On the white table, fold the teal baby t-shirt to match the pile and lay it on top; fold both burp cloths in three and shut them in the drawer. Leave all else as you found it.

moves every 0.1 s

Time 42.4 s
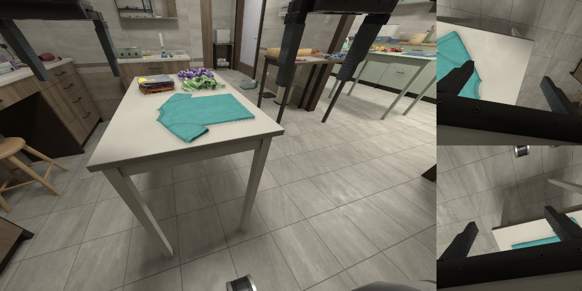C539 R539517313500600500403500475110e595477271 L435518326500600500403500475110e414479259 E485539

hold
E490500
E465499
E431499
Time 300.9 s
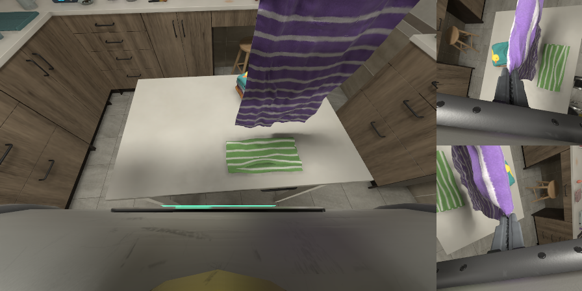C562 R573508324480580556496442581002e625509256 L518508322543579544504547412003e431499306 E500562

R468500502498500500500 L467500501499498504500
R466500502497499501500e489483517 L465501501499499503500
R462500502497499501500 L462501502498498503500
R459500501497500500500 L459500501498498503500
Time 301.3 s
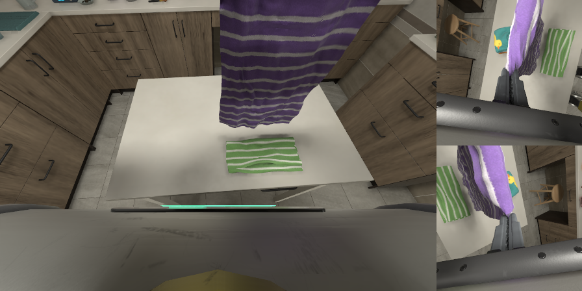C562 R557508325480582553496445584002e620501264 L502508323537582544504546411003e420501304 E500562

R457500501497500500500 L457501501498499503500e464500484
R456500501497500501500 L456501502498499503500e466501483
R455500501497499501500 L455500501498498503500e468505483
R456501501497499501500 L455501501498498504500e467501478
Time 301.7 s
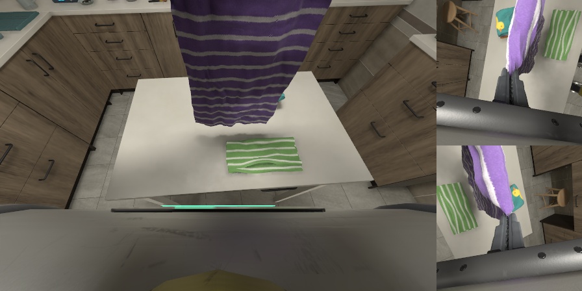C562 R538508326479585548496450586002e610493276 L482508323533584542505543410003e405502297 E500562

R456501502497500501500 L456500502499499504500e469501477
R456500502497500500500 L457500502499499503500e474506480
R458500503497500500500 L459501503498498503500e478508482
R461501503497499501500 L461501504498498503500e480503480
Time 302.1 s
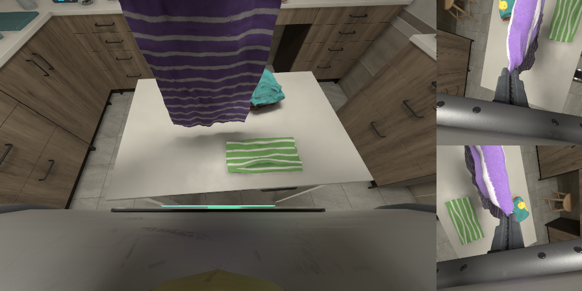C562 R520508327479587545496454589002e595485285 L465508324529587541504542409003e393504288 E500562

R465501503497499501500 L464500504498498503500e481500479
R468500504497500501500 L468500503499499503500
R472501505497500500500 L472501505499499503500
R477501506497499500500 L476501507498498503500
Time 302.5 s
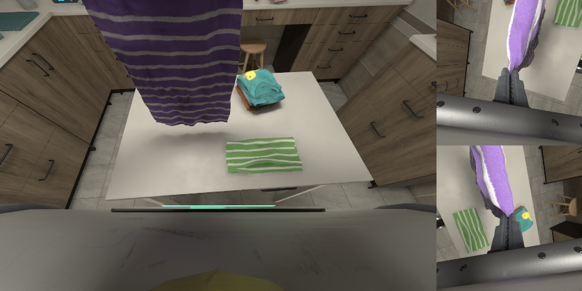C562 R504509329478589540496459591002e582482291 L449509326524589539504540408003e386506280 E500562

R484501507497499501500 L482501507498498504500
R489501508498500501500 L488501507499498503500e499496496
R493500510500500500500 L493500510501499502500e499495496
R496500513503500500500 L494500512503500501500e499497497
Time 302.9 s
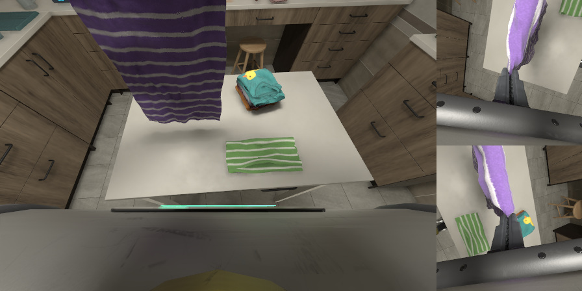C562 R498509333478590537495461592002e576482294 L442509330519590539505538408003e385505279 E500562

R497500517504501500500 L496501516504500501500e500499500
R497501519504501500500 L497501519505499501500
R497502522505500499500 L497501522505499501500
R498502524505500499500 L496501524505500501500
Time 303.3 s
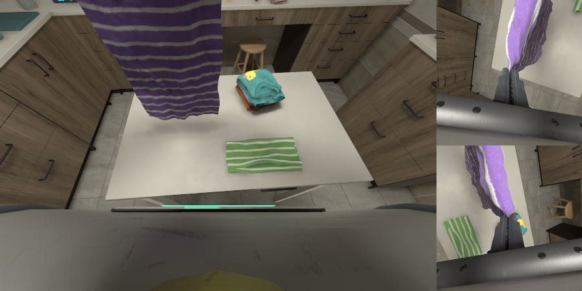C562 R497510341478588543496455589002e574483295 L441510338517588545505544411003e385505280 E500562

R497501527504500500500 L496501527504500501500
R497501529504500500500 L497502529504500501500
R498502530505501500500 L497502531505500501500
R497502531505501500500 L496502532505499500500
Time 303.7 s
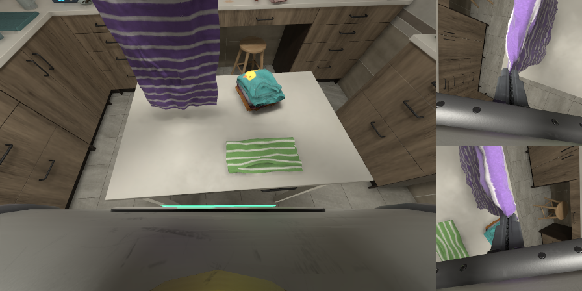C562 R495510353479585548496450586002e569485298 L439510351516585550504550413003e388506283 E500562

R497501533505500500500 L497502533505499500500
R498502534505500500500 L497502534505500501500
R499502535505500500500 L498502535504500501500
R498502533504500500500 L498502533504499501500
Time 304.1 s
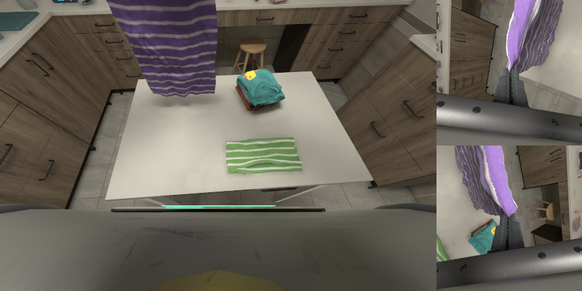C562 R495511369479582554496444583002e563488301 L438511366515582555504555417003e393506289 E500562

R499501520 L498502520
R500500506 L499500506
R500499500501501500500 L500498499501500500500
hold
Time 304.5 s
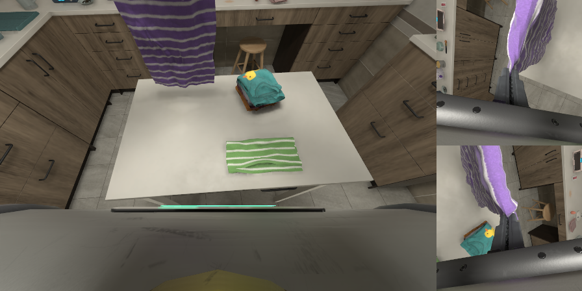C562 R494511374480581556496443582002e560489302 L438512371514581557504557418003e395507291 E500562

hold
hold
L500500500
hold
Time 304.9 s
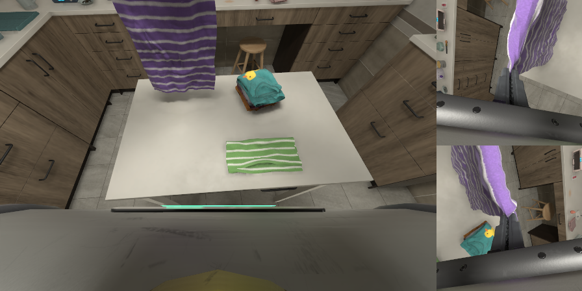C562 R494511374480580556496442582002e560489302 L438512371514581557504557418003e395507291 E500562

hold
hold
hold
hold
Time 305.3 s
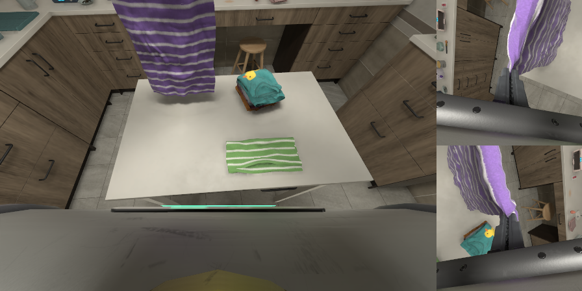C562 R494511374480580556496442582002e560489302 L438512371514581557504557418003e395507291 E500562

hold
hold
hold
hold
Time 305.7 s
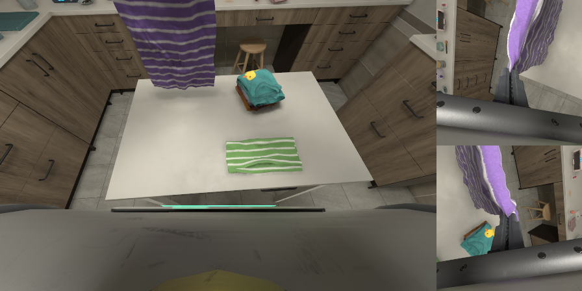C562 R494511374480580556496442582002e560489302 L438512371514581557504557418003e395507291 E500562

hold
hold
hold
hold
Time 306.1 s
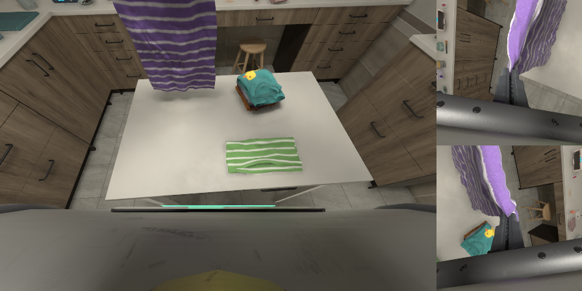C562 R494511374480580556496442582002e560489302 L438512371514581557504557418003e395507291 E500562

hold
hold
hold
hold
